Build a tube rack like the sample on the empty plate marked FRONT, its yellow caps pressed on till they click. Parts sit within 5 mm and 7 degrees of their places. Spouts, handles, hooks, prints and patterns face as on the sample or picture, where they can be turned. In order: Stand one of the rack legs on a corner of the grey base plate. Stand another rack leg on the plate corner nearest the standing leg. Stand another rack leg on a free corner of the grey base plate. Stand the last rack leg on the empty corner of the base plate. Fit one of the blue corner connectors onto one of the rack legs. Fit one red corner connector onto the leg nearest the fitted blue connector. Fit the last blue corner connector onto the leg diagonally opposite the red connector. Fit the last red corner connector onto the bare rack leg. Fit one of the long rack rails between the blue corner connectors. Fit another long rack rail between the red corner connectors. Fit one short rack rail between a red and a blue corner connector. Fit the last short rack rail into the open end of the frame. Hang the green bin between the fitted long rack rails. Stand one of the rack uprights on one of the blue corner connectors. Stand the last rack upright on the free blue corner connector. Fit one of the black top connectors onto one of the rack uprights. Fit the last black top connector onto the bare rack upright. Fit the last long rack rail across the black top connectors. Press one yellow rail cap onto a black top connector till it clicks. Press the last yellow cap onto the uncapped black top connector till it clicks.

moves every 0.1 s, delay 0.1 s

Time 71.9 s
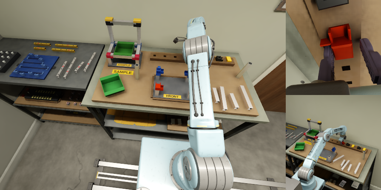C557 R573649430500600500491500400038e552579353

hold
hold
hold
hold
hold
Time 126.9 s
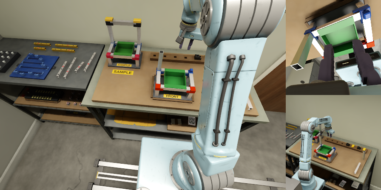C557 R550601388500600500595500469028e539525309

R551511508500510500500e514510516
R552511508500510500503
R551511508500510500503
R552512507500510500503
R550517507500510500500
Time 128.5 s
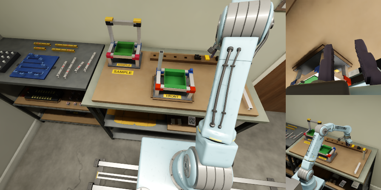C557 R598623395500600500581500441031e560541329

B500480500
B500467500
B500455500
B500448500
B500443500
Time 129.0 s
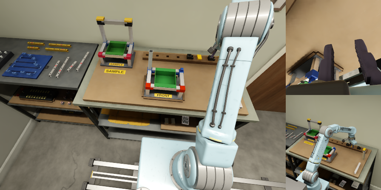C557 R598623395500600500581500441031e557541329

B500443500
B500445500
B500453500
B500463500
B500475500
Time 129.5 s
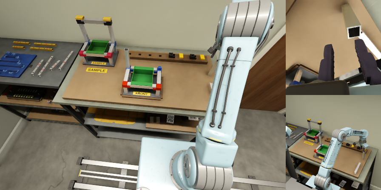C557 R598623395500600500581500441031e558541329

B500488500
R499500500
hold
hold
hold
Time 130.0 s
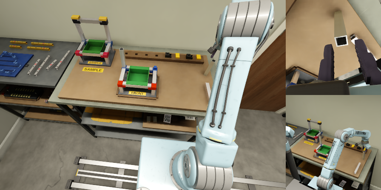C557 R598623395500600500581500441031e560541329

hold
R499504500
R499510499
R499516499
R500520499
R501521499
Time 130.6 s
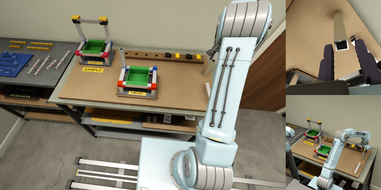C557 R598627395500600500581500441031e560542330

R501521499
R501517500
R501512500
hold
R500501499
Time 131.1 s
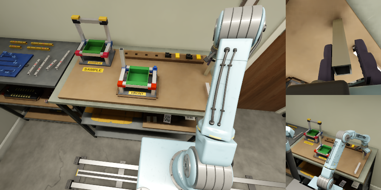C557 R598637394500600500581500441031e561545333

R500500500500500500480
hold
hold
hold
hold
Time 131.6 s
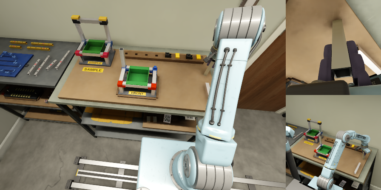C557 R598637394500600500581500441020e561545333

hold
R500499500500500500490
R500495500
R499489499500502500500
R496480499500505500500
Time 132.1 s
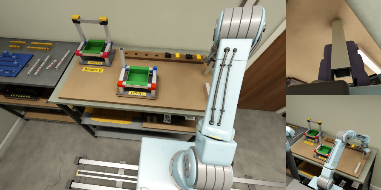C557 R598636394500600500581500441019e561545332

R490473499500509500500
R478469497500513500500
R467470496500516500500
R459475496500516500500
R455480495499516500500
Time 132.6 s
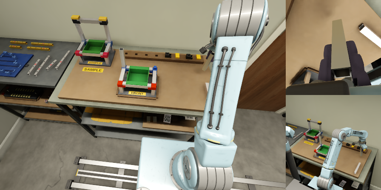C557 R589622393500600501567501426019e553538326

R453483494499515500500
R452485495500515500500
R452486495500515500500
R452486495500514501500
R452487495500514501500e473495486
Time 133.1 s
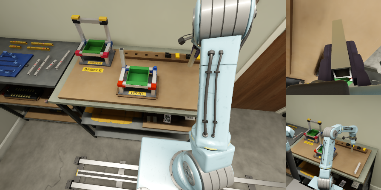C557 R563613390500600500543500410019e538531318

R452486495500515500500
R453487495500514500500
R453487495500514500500
R452488495500515500500
R452491496500516500500
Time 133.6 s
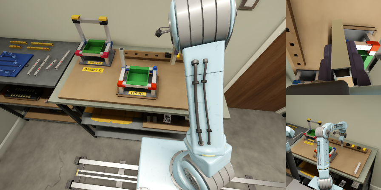C557 R536605387500600501516501401019e524529310

R461499496500515501500
R469506497500512501500
R482509498500508500500
R492509499500505500500
R499506500
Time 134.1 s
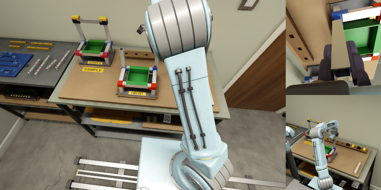C557 R517605385500600501492501400019e514530306

hold
R500500500
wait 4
R499500500
hold
hold
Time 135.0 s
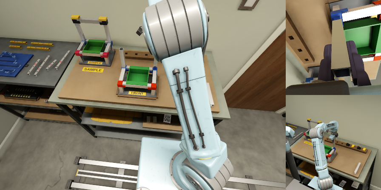C557 R516607385500600501490501401019e513530306

hold
R500505500
R501511501499500500500
R501516501
R500517500
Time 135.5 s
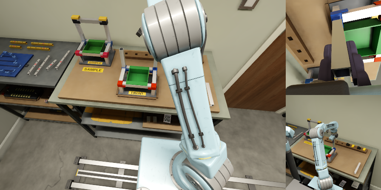C557 R516609385500600500490500400019e513531307

R500516500
R500518500
R500514500
hold
hold
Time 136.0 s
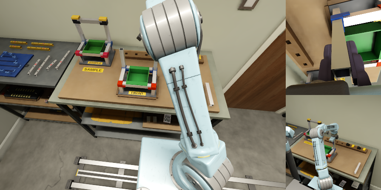C557 R517614386499600500490500401019e512533310

R499505500
R499501500500500499510
R499500500500500500509
hold
hold
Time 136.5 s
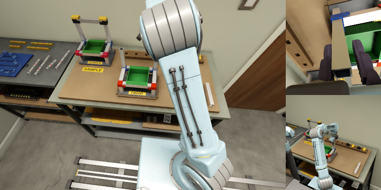C557 R516614385500600500490500401028e512533309

R500499500
R500495501
R500490502
R501488502
R500487501
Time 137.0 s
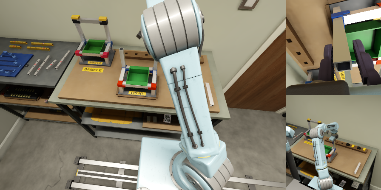C557 R516611386500600500490500401028e513532309

R500481500
R502476501
R512478509
R524487517500500500503
R533501525
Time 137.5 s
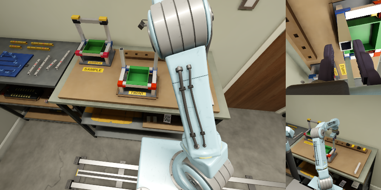C557 R520600389500600500490500401028e516530308

R537513528
R538520529
R540522530
R540522530
R538522529501499500503
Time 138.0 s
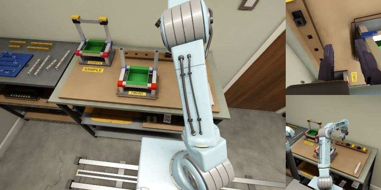C557 R541608404500600500490500401031e524540324

R539523529
R539522529500500500503
R539523529
R538525528
R536529527
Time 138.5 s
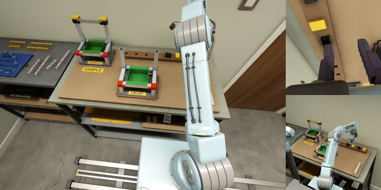C557 R562621420499600499491499400035e538556341

R532532525
R525534519501500500503
R516533512501500500503
R507524506
R502516503
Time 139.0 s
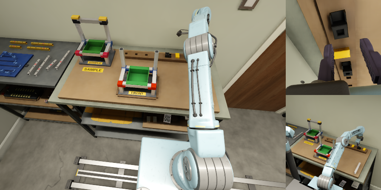C557 R576639430499600500491500400038e552576352

R500506501
R500502500
hold
hold
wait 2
R500507499500500499500
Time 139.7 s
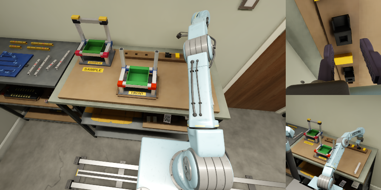C557 R576641431499600500491500400038e553579353

R500515499
R500518498
R500516498
R499509498
hold
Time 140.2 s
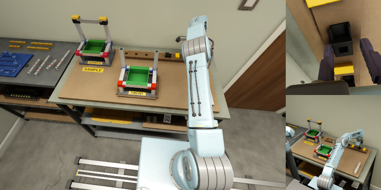C557 R576648430500600500491500400038e551580354

R500500500
R501500500500500500480
hold
hold
hold
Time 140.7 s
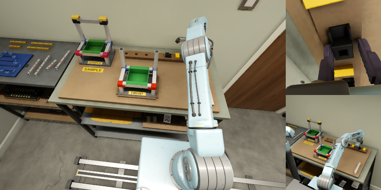C557 R576649430500600500491500400031e551580354

hold
hold
R500500500500500500490
R500497500
R500492500
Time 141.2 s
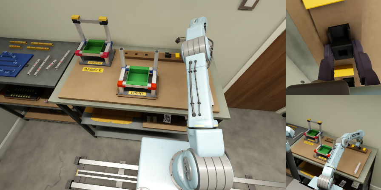C557 R576649430500600500491500400026e551580354

R500485500
R500480500500499500500
R500477499500492500500
R499476498500485500500
R497477498500482500500
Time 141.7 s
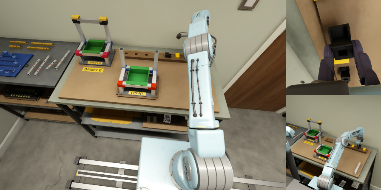C557 R576639430500600500499500400026e552576352

R495478497500480500500
R494480496500481500500
R494481494499481500500
R492481493499481500500
R491482493500481500500e492484492
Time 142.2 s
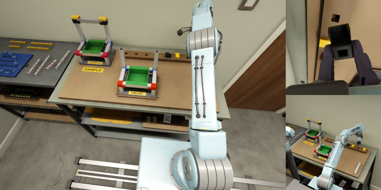C557 R573628427500600500535500406026e552569349

R490482492500481500500
R489484491500482500500
R488485489500481500500
R487486489500481500500
R486487489500481500500
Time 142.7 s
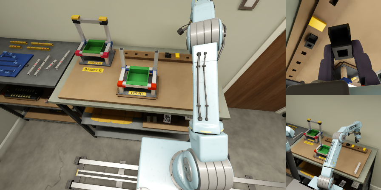C557 R567618422500600500567500425026e548559344

R485487488500482500500
R484488487500482500500
R484489487500481500500
R484489486499481500500
R484488486499481500500
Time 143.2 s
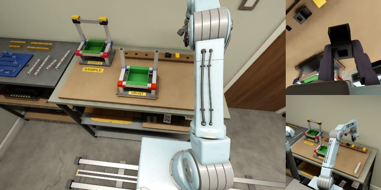C557 R559612415500600500589500454026e544548336

R483488487500481500500
R483488486500481500500
R484489486500481500500
R483488486500481500500
R483488487500482500500
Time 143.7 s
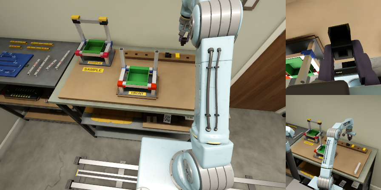C557 R550605408500600500599500489026e542539328

R484489487500481500500
R484489486500481500500
R483488486500481500500
R483488486500481500500
R484489487500481500500
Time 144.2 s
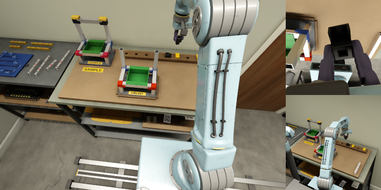C557 R540599400500600500597500525026e540532320

R484488486500481500500
R483489486500481500500
R483489487500481500500
R484489487500482500500
R485489487500482500500
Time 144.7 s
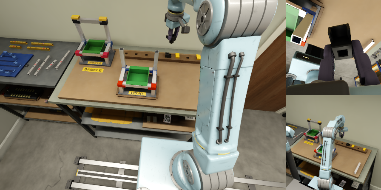C557 R531592393500600500581500558026e540527312

R484491487500481500500
R485493487500481500500
R485493488500481500500
R487495488500482500500
R486498489499481500500
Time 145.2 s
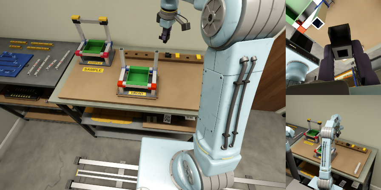C557 R523588386500600500555500583026e539523306

R488500490500481500500
R489503491500481500500
R491508492500482500500
R492513494500483500500
R495513497500486501500
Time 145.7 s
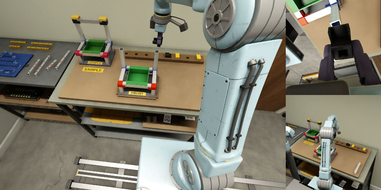C557 R517590380500600500522500597026e539522303

R498512499500491501500
R500507500500496500500
hold
hold
R500500500
R500501500
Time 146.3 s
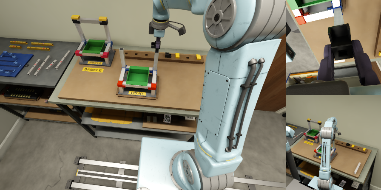C557 R516594380499600500511500599026e539522303

R500505500
R500511500
R500515500
R500517500
R500517500
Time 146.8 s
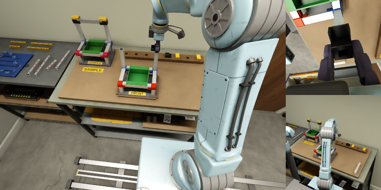C557 R516598380499600500511500599026e539523304

R500517500
R500513499
hold
hold
hold
R500505500
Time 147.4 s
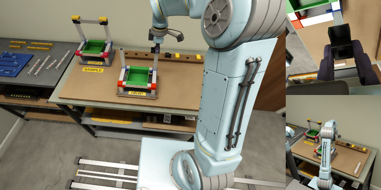C557 R516601380499600501511499599026e539523305

R500501500498499500510
R500500500498499500509
R500500500499500500500
hold
R500498500
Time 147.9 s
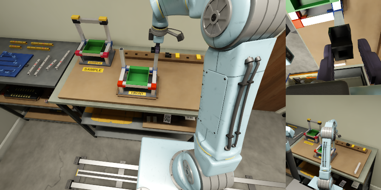C557 R516601380499600500510500599035e539523305

R500495499
R500491497
R500488498
R500487500
R503482506
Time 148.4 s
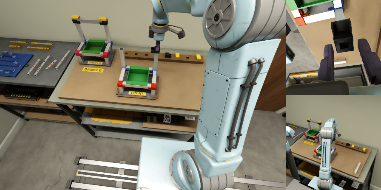C557 R516597379499600500510500599035e539522304

R507479514
R514491527
R519507538e500518530
R522519542
R521525540
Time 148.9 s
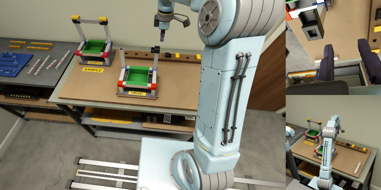C557 R523593392499600500510501599035e540526311

R520527539
R520527539
R520529538
R519531535501500500500
R516536532
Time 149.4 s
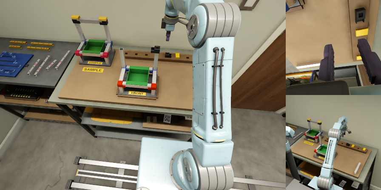C557 R534608413499600499510501599035e543542331

R514541528
R510545521
R507546515
R504541509
R502536505
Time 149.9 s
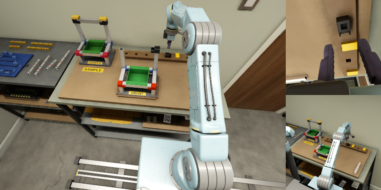C557 R540632425500600500510500599035e546560345

R500524501
R500513500
R500506500
hold
hold
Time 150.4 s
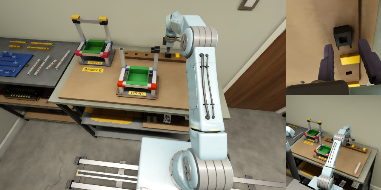C557 R540642426499600500510500599035e547566348

hold
R500507501
R501515501
R501518502
R500516502
R500509502
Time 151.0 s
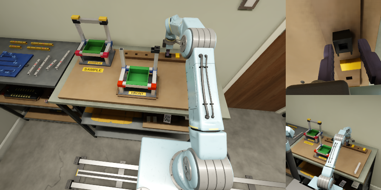C557 R540647426500600500510500599035e547568349

hold
R500500499
R500501500500500500483
hold
hold
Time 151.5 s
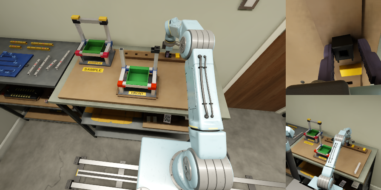C557 R540649427499600500510500599035e547570350

hold
hold
hold
R500499500
R500496500
R500492500
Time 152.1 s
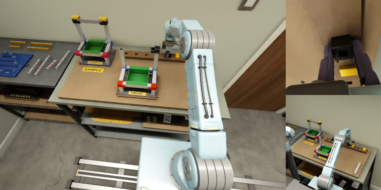C557 R540649427499600500510500599026e547570350

R500486499
R499479499
R496470497
R490464494
R481461488
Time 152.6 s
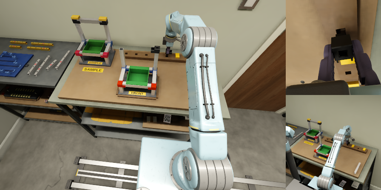C557 R539639426499600500510500599026e546565347

R472462483
R467467479
R464472477
R462474476
R460475476
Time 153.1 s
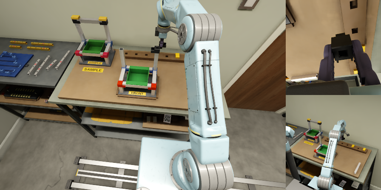C557 R524620417499600500510500599026e539551337

R460476475
R461476476
R461475475
R461476476
R461476476
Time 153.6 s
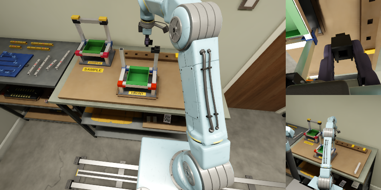C557 R502606403500600500510500599026e530540326

R460475475
R461477475
R461480476
R464487479
R470496482
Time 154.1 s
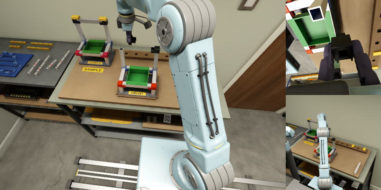C557 R480593389499600500510500599026e520535317

R481504488e489500494
R492508495e493500497
R498506499
hold
hold
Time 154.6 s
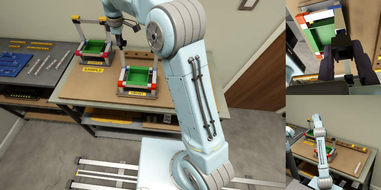C557 R471594384500600500510500599026e516535315

hold
R500506501
R500512501
R500516501
R500516500
R500517500
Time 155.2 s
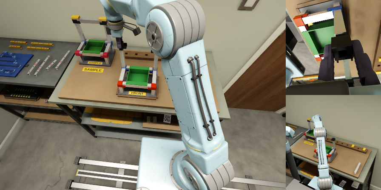C557 R471598384499600500510500599026e516536315

R499518500
R499514500
R500510500499500500500
R500510500
hold
